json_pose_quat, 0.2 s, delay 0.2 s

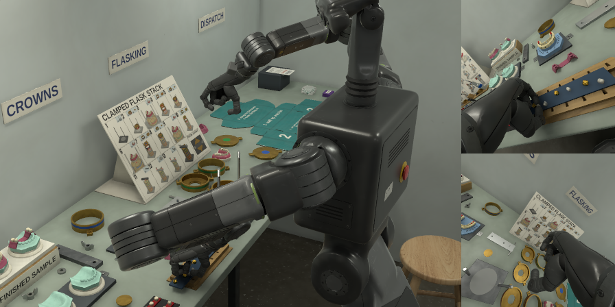R 453 -209 302, 0 0 -100, 100 0 0, 28, tips 16 17 107, 16 77 108, 6 43 74, -10 40 66, -21 39 60. L 337 143 16, 5 1 -100, -97 -26 -5, 0, tips 18 -35 106, 19 -55 108, 6 -43 71, -10 -40 63, -21 -40 57. Base. Camera -383 1159 944, 46 -78 -43, -86 -51 0
{"right": {"position": [0.453, -0.209, 0.302], "rotation": [0.001, -0.707, -0.707, 0.000], "gripper": 0.028, "thumb": [0.016, 0.017, 0.107], "index": [0.016, 0.077, 0.108], "middle": [0.006, 0.043, 0.074], "ring": [-0.010, 0.040, 0.066], "little": [-0.021, 0.039, 0.060]}, "left": {"position": [0.337, 0.143, 0.016], "rotation": [0.021, -0.792, 0.609, -0.016], "gripper": 0.000, "thumb": [0.018, -0.035, 0.106], "index": [0.019, -0.055, 0.108], "middle": [0.006, -0.043, 0.071], "ring": [-0.010, -0.040, 0.063], "little": [-0.021, -0.040, 0.057]}, "base": [0.000, 0.000, 0.000]}

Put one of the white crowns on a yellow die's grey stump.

{"right": {"middle": [0.006, 0.044, 0.074], "ring": [-0.010, 0.041, 0.065]}, "left": {"position": [0.338, 0.142, 0.030], "rotation": [0.020, -0.794, 0.608, -0.016], "thumb": [0.018, -0.036, 0.106], "index": [0.019, -0.053, 0.107], "little": [-0.021, -0.040, 0.056]}}
